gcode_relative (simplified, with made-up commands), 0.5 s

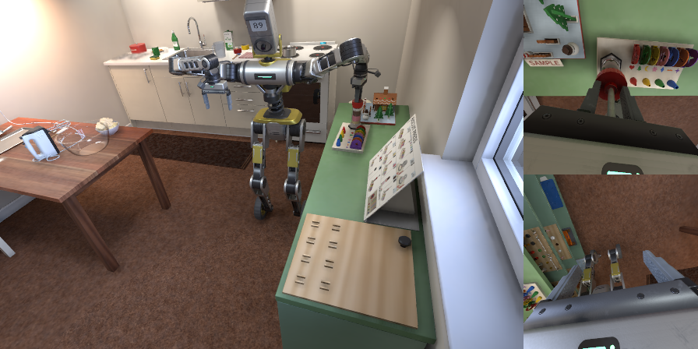R 373 -155 306, 0 0 -100, 0 -100 0, 110. L -56 468 196, 0 0 -100, 97 -24 0, 36. Base. Camera 1522 512 831, -74 -32 -59, -32 94 -10

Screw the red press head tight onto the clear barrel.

T2 G91 G1 X-0.4 Y0.5 Z0.1 A0.0 B0.2 C56.0 S35.8
